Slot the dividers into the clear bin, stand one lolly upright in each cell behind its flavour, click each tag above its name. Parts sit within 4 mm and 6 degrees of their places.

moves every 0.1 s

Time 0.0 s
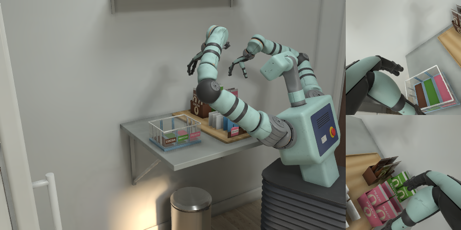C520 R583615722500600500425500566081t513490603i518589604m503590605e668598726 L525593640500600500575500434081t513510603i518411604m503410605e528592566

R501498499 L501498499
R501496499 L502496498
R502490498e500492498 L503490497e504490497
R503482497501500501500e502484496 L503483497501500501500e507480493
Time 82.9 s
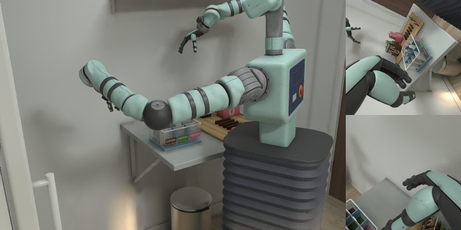C520 R514574684476590463433512573081t513490603i520589604m506590605e614517684 L439608573480593531429508430013t512473604i521447605m505448605e483592504

R480489473465520515500e496505506
R479485474460522515500e495506506
R479481477455524514500e495506506
R480479481451525512500
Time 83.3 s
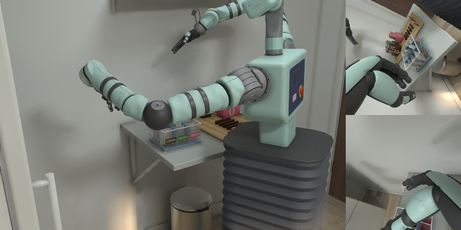C520 R504567671444549434454548575081t513490603i520589604m506590605e612518686 L439608573480593531429508430013t512473604i521447605m505448605e483592504

R480476485447527511500
R482475491443528510500
R484476498439528508500
R487478505436528506500
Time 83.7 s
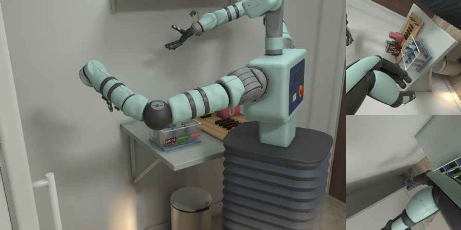C520 R493553668412480457470594517081t513490603i520589604m506590605e610521689 L439608573480593531429508430013t512473604i521447605m505448605e483592504

R490483511434528505500
R493488516431528505500e494510508
R496494520429527505500e494510508
R499502523429526506500e494510508
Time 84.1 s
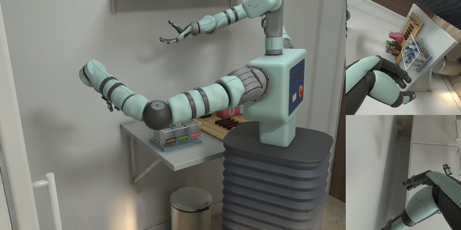C520 R489549678410469530457566439081t513490603i520589604m506590605e608525692 L439608573480593531429508430013t512473604i521447605m505448605e483592504

R502510525429527506500e493511508
R505518526429528507500e493512508
R508526526431530508500e492512508
R512533524434533508500e491512508
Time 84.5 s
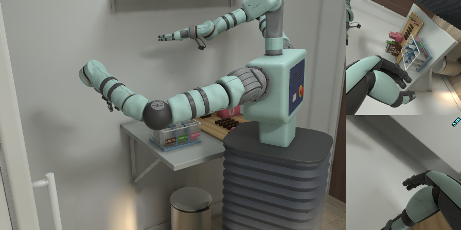C520 R491561691436525573423485438081t513490603i520589604m506590605e605530695 L439608573480593531429508430013t512473604i521447605m505448605e483592504

R517538522438535508500e491512507
R521543518444537508500e491513507
R525545514449538507500e491514507
R528544509455538505500e492513507
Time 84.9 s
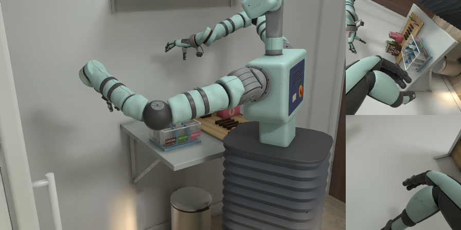C520 R501582698470579554412456516081t513490603i520589604m506590605e602536698 L439608573480593531429508430013t512473604i521447605m505448605e483592504

R530541505462538504500e492513506
R531538501469537502500e492513506
R531534498475535500500e492512505
R529528497480531499500e494510504
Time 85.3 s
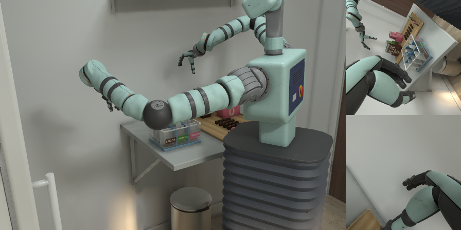C520 R515600698491597524439476575081t513490603i520589604m506590605e599541701 L439608573480593531429508430013t512473604i521447605m505448605e483592504

R527524496484527499500e495510504
R525518495488524498500e495508503
R522514495491520498500e496506502
R518511496493516498500e497507502
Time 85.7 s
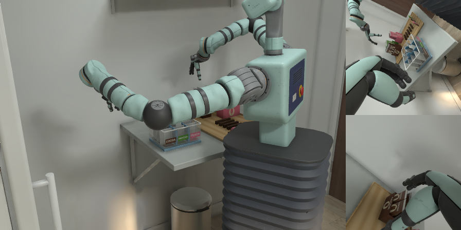C520 R526608696499600508468492594081t513490603i520589604m506590605e598545703 L439608573480593531429508430013t512473604i521447605m505448605e483592504

R514507497495512498500e497506502
R510504497497508498500e497503501
R506502498498505499500e497502500
hold
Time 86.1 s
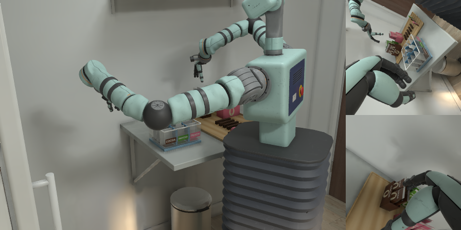C520 R529610695502600504478497598081t513490603i520589604m506590605e598547703 L439608573480593531429508430013t512473604i521447605m505448605e483592504

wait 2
R502499500
hold
R502499502500502500500
R503499505500505500500t500502501i500495501m500498500
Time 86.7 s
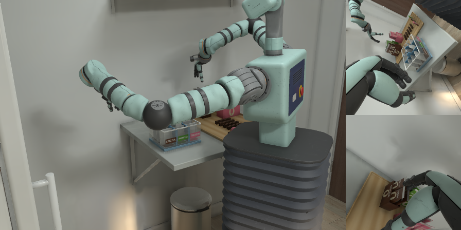C520 R529610695502600504480497598081t513490603i520589604m506590605e598547703 L439608573480593531429508430013t512473604i521447605m505448605e483592504

R505499510501509500500t500507501i500490501m500492500
R506498515501513500500t500512501i500486501m500488500
R509498521501517500500t500512501i500488500m500488500
R510498527501522500500i500489500m500488500
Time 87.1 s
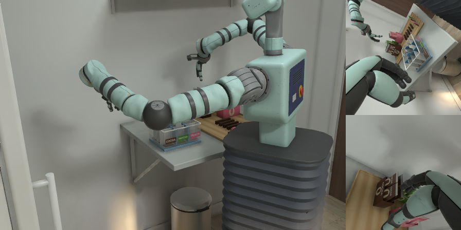C520 R531610702503600504499496600066t513499605i520575606m505579605e598546703 L439608573480593531429508430013t512473604i521447605m505448605e483592504

R512499531501526500500t500506499i500489500m500488500
R513499534501529500500t500503498i500489500m500488500
R513500535502530500500t500507499i500488500m500488500e489495496
R513504535502530500500t500510500i500487500m500488500e482487490
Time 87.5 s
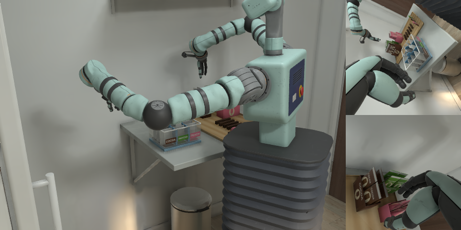C520 R535610715504600504536495593047t513506605i520564606m505566605e595544701 L439608573480593531429508430013t512473604i521447605m505448605e483592504

R513512534502529500500t500512500i500494500m500488500e475487487
R513520533502527500500t500511500i500495500m500495500e471499490
R511530529502524500500t500511500m500495500e469510493
R509539524501520501500t500502499i500497499m500498499e471521498
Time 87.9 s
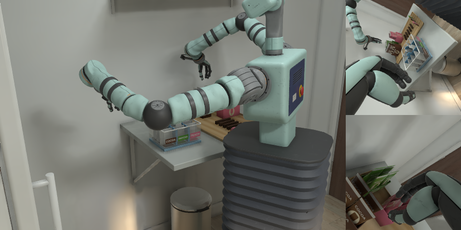C520 R540620732506600504575493566023t513519605i520554606m505555605e583543696 L439608573480593531429508430013t512473604i521447605m505448605e483592504

R507537518501515501500t501514496i499491497m500491497e477524500
R506529513501510500500t500503500i500499500m500499500
R505516507501505500500
R503504501t500498501i500502501m500501501
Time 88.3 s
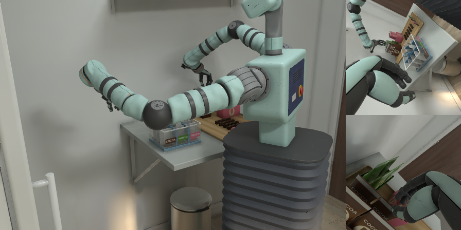C520 R542633738507600504585493552013t513526604i520551605m505551605e576551697 L439608573480593530429508430013t512473604i521447605m505448605e483592504

Rt501514495i499494497m499494497
Rt500501500i500501500m500501500
R501500499
R501505499500499500500
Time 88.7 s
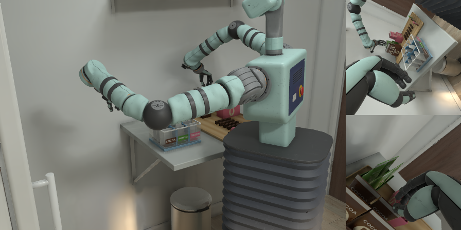C520 R542633738506600504585493552009t513529603i519550605m505551604e577551697 L439608573480593531429508430013t512473604i521447605m505448605e483592504

R501510499500498500500t499498501i501500501m500499501
R502512500t500503500i500496500m500496500
R502510500t500504500i500495500m500495500
R502505499t500504500i500494500m500495500
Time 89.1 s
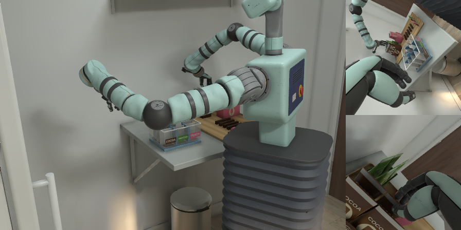C520 R542638738507600504584492554009t513528604i520550605m505549605e576554697 L439608573480593531429508430013t512473604i521447605m505448605e483592504

R501501499t500503500i500495500m500495500
Rt500503500i500494500m500495500
Rt500499500i500497500m500499500
Rt500505498i499497498m500498498
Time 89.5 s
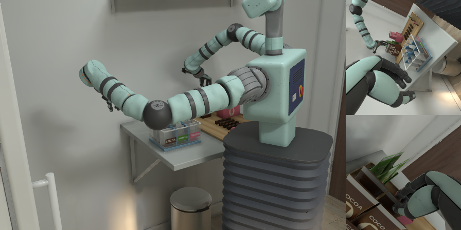C520 R542639738506600504584492554002t513530605i520545606m505545606e575555697 L439608573480593531429508430013t512473604i521447605m505448605e483592504

Rt501511496i498495497m499496497
Rt502516494i498496497m499495497
hold
R502499500t502516494i499494497m500494497
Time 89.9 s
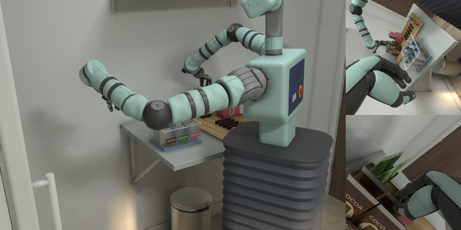C520 R542639738506600504584492554000t512532604i519543606m505544605e575555697 L439608573480593531429508430013t512473604i521447605m505448605e483592504

R502498501t502514495i499492497m500493497
hold
hold
hold
R502499500
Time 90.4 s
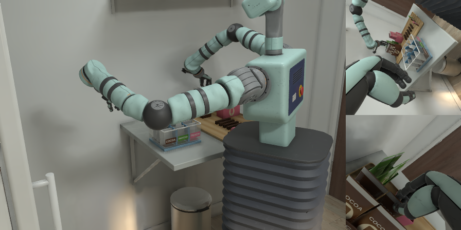C520 R542639738506600504584492554000t513532604i520544606m505544605e576555697 L439608573480593531429508430013t512473604i521447605m505448605e483592504

R502499501 B500501500
R503499502 B500503500
R504499503 B500505500
R505499504 B501507500
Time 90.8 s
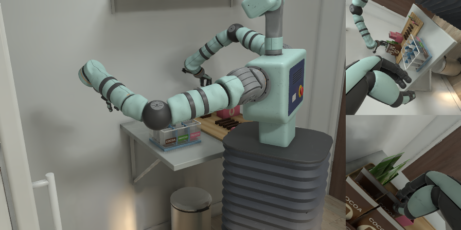C520 R543639738506600504584493554000t513532604i520544606m505544605e576555697 L438608572480593530429508430013t512473604i521447605m505448605e483592503

R506499505 B501508500
R506499507 B500510500
R508499508 B500511500
R509498508 B501512500
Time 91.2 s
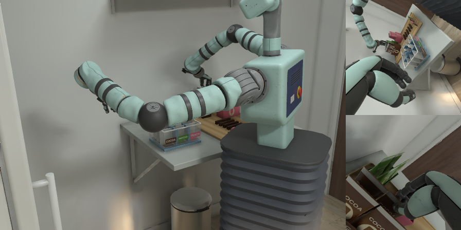C520 R543639738506600504584493554000t513532604i520544606m505544605e575555694 L435608568480593531429508430013t512473604i521447605m505448605e480592499

R509499510 B501513500
R509499512 B501514500
R510499511 B501514500
R510499511 B501515500
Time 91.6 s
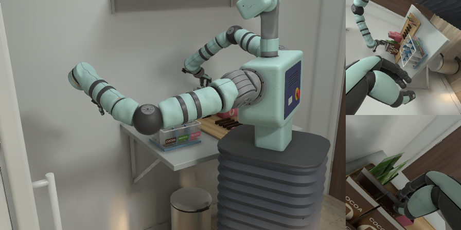C520 R542639738506600504584493554000t513532604i520544606m505544605e574557691 L432608564480593531429508430013t512473604i521447605m505448605e477592494

R511499512 B501516500
R511499512 B500516500
R511499512 B500516500
R511499512 B501516500
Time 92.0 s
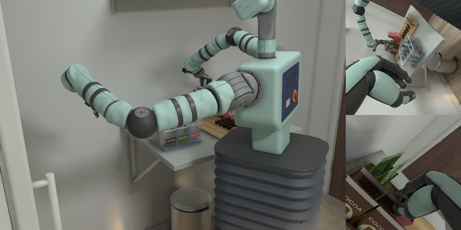C520 R543639738506600504584493554000t513532604i520544606m505544605e573558687 L428608557480593531429508430013t512473604i521447605m505448605e473592488

R511499513 B501516500
R510499512 B501515499
R509499511 B501514499
R509499510 B501513500
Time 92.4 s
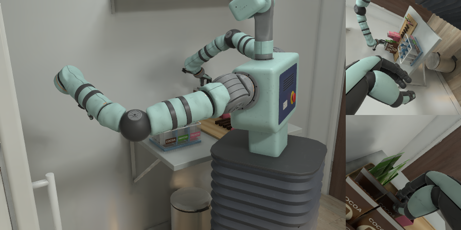C520 R543639738506600504584493553000t513532604i520544606m505544605e571560683 L424608552481593531429508430013t512473604i521447605m505448605e468592483

R510499510 B501512500
R509499509 B500511500
R507499508 B500510500
R507499506 B501509500
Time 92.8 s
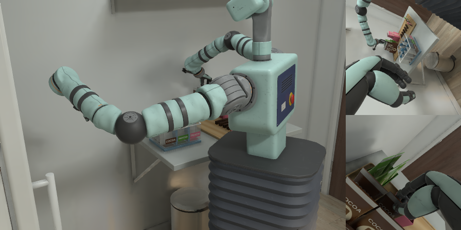C520 R543639738506600504584493553000t513532604i520544606m505544605e569562679 L421608548480593531429508430013t512473604i521447605m505448605e466592479

R506499505 B501507500
R504499504 B500506500
R503499503 B500504500
R503499501t501514495m499494497
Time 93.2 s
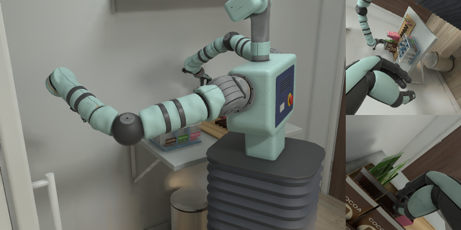C520 R543639738506600504584492553000t513532604i520544606m505544605e568562678 L420608546481593531429508430013t512473604i521447605m505448605e464592477

hold
hold
hold
hold
hold
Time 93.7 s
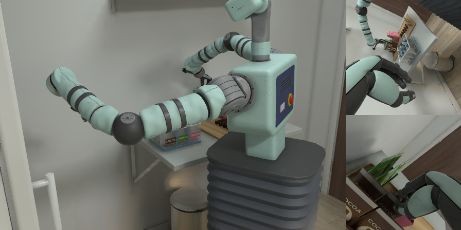C520 R543639739506600504584493553000t513532604i520544606m505544605e568563678 L420608546480593531429508430013t512473604i521447605m505448605e464592477

R501493499
R501486499
R502475499e510492501
R502464499e515491502
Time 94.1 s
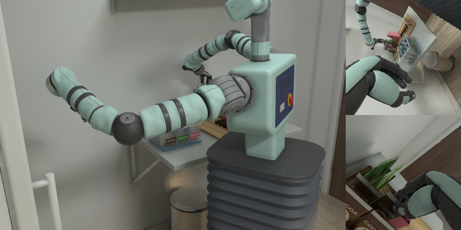C520 R543633739506600504584492553000t513532604i520544606m505544605e571560678 L420608546480593531429508430013t512473604i521447605m505448605e464592477

R501454499
R501449499
R501448499
R499449497500499500500
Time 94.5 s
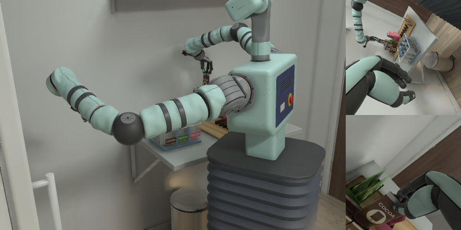C520 R543612739506600504584493554000t513532604i520544606m505544605e576551677 L420608546480593531429508430013t512473604i521447605m505448605e464592477

R496455494500497500500
R493464490500495499500
R489476484500493499500
R484487479500490500500
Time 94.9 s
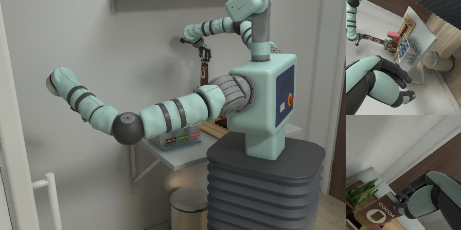C520 R539597734506600505580492560000t513532604i520544606m505544605e579543674 L420608546480593531429508430013t512473604i521447605m505448605e464592477

R478494474500486500500t501514495i498491496
R475497469500484500500
R473499466499483500500
R472498466499483500500
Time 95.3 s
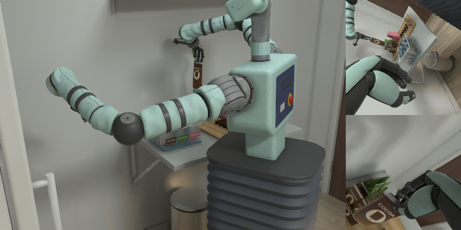C520 R529596721505600506563492577000t512532604i521543605m505544605e580539673 L420608546480593531429508430013t512473604i521447605m505448605e464592477

R471498466500482501500
R471499465500482501500
R472499465499482500500
R472498466499482500500
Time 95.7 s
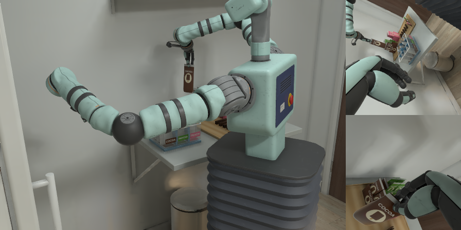C520 R516596705503600507540492591000t512532604i521542605m505544605e578537671 L420608546480593531429508430013t512473604i521447605m505448605e464592477

R472498466499483501500
R472498466500482500500
R472498466500482500500
R472499466499482501500
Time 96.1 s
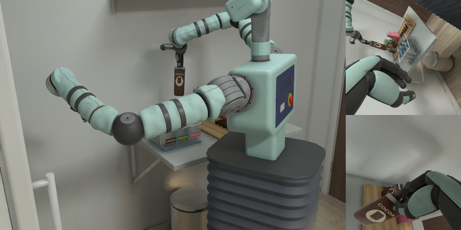C520 R505596692502600508516492598000t512532604i521542605m505544605e572535668 L420608546480593531429508430013t512473604i521447605m505448605e464592477

R472499466499482501500
R472498466500482500500
R472498466500482500500
R472500466499482501500
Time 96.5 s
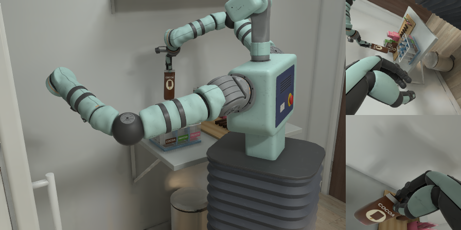C520 R490596674500600508485492599000t512532604i521542605m505544605e565535665 L420608546480593531429508430013t512473604i521447605m505448605e464592477

R473504468499483501500
R475509470500484501500
R479518474500486500500t502515494m500494498
R483525479499488500500
